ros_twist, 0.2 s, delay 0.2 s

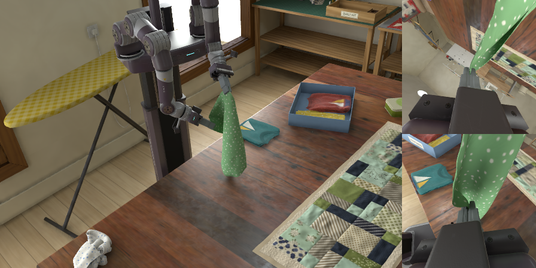R 428 18 239, 25 76 -60, 96 -12 25, 5. L 473 84 412, 83 -19 -53, -9 88 -47, 2. Base. Camera 1784 -619 1214, -76 33 -56, 45 89 -9

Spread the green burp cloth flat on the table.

right_twist: {linear: {x: 0.007, y: -0.043, z: 0.032}, angular: {x: -0.34, y: -0.24, z: -0.43}}
right_gripper: {position: 0.000}
left_twist: {linear: {x: -0.002, y: 0.009, z: 0.002}, angular: {x: -0.15, y: 0.17, z: 0.14}}
left_gripper: {position: 0.000}
cmd_vel: {linear: {x: 0.000, y: 0.000}, angular: {z: 0.00}}
